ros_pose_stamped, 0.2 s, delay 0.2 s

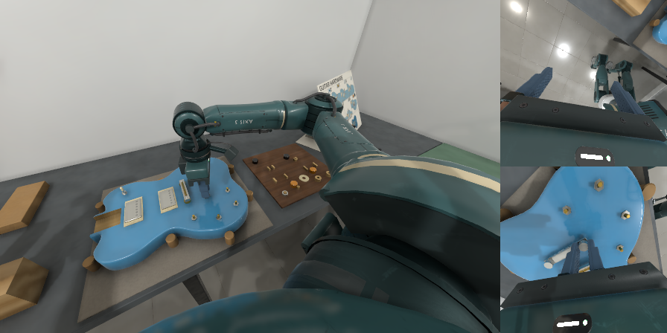R 420 -195 69, 1 1 -100, -83 56 0, 17. L 279 369 339, 0 0 -100, 0 -100 0, 110. Base. Head -43 39. Camera 92 -59 424, 56 -53 -63, -69 -73 0
right_pose: {position: {x: 0.4196, y: -0.1948, z: 0.0688}, orientation: {x: -0.470, y: 0.883, z: 0.002, w: 0.004}}
right_gripper: {position: 0.0166}
left_pose: {position: {x: 0.2795, y: 0.3687, z: 0.3388}, orientation: {x: -1.000, y: 0.000, z: 0.000, w: 0.000}}
left_gripper: {position: 0.1100}
base: {forward: 0.0000, left: 0.0000, turn_left: 0.000}
head: {pan: -0.758, tilt: 0.682}

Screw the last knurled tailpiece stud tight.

right_pose: {position: {x: 0.4195, y: -0.1947, z: 0.0687}, orientation: {x: -0.010, y: 1.000, z: 0.005, w: 0.002}}
right_gripper: {position: 0.0003}
left_pose: {position: {x: 0.2793, y: 0.3689, z: 0.3388}, orientation: {x: -1.000, y: 0.000, z: 0.000, w: 0.000}}
base: {forward: 0.0000, left: -0.0001, turn_left: 0.000}
head: {pan: -0.757, tilt: 0.682}
